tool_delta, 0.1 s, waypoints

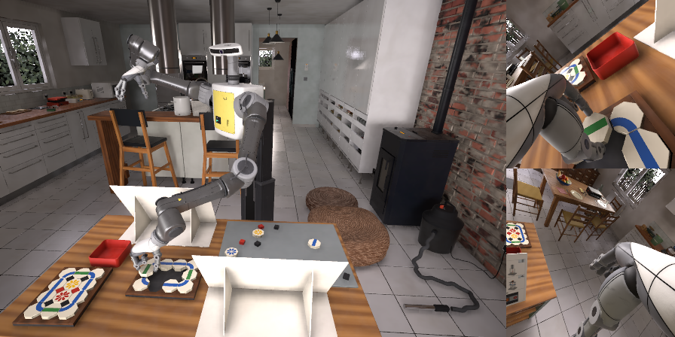R -572 165 1334, 0 100 0, -80 0 -60, 104, tips 9 -10 133, 25 112 135, 7 113 135, -11 113 131. L -390 710 791, -6 100 -1, 100 6 0, 31, tips 13 -17 134, 16 -81 136, 7 -48 68, -11 -47 60. Base. Camera 1609, 0 37 93, 100 -1 0

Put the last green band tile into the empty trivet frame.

R500500500500500500500 L500500503500500500486t500491499i500509499m500500500r500501500 B500500500
